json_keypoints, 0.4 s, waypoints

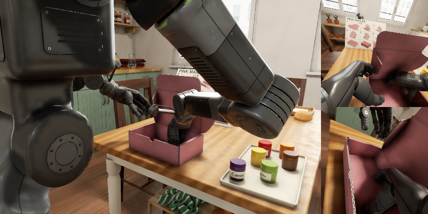R 444 -12 17, 1 1 -100, 70 72 1, 76, tips 16 2 124, 21 92 125, 3 94 126, -12 93 122, -27 94 108. L 432 120 135, 12 -70 -71, -99 -16 0, 69, tips 15 -4 124, 21 -86 126, 4 -90 125, -13 -90 122, -28 -92 108. Base. Camera -218 -454 353, 78 59 -22, 61 -79 1
{"right": {"points": [442.8, -13.8, 137.1, 410.4, -46.4, 16.5, 477.1, 22.0, 17.8], "thumb": [15.8, 2.4, 124.3], "index": [21.1, 92.1, 125.2], "middle": [3.2, 93.8, 125.6], "ring": [-12.5, 92.9, 122.0], "little": [-27.5, 94.0, 107.6]}, "left": {"points": [418.4, 204.2, 219.8, 388.5, 113.1, 135.1, 476.0, 127.5, 135.1], "thumb": [15.0, -4.0, 124.3], "index": [20.7, -86.0, 125.8], "middle": [4.3, -89.5, 125.4], "ring": [-12.5, -90.2, 121.9], "little": [-27.6, -91.6, 108.4]}, "base": [0.0, 0.0, 0.000]}

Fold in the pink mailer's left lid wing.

{"right": {"points": [444.6, -14.9, 131.7, 410.5, -48.6, 11.5, 478.4, 20.7, 12.0], "thumb": [16.8, 0.4, 124.3], "index": [21.0, 92.3, 125.2], "middle": [5.2, 92.8, 125.6], "ring": [-12.5, 92.8, 122.1], "little": [-33.3, 100.9, 103.6]}, "left": {"points": [417.3, 181.3, 220.0, 397.3, 87.5, 135.1, 483.6, 111.8, 135.2], "thumb": [15.0, -4.5, 124.4], "index": [21.7, -89.2, 124.9], "middle": [4.3, -89.6, 125.4], "ring": [-12.5, -90.1, 121.9], "little": [-27.7, -92.2, 108.3]}, "base": [0.1, -0.2, 0.000]}
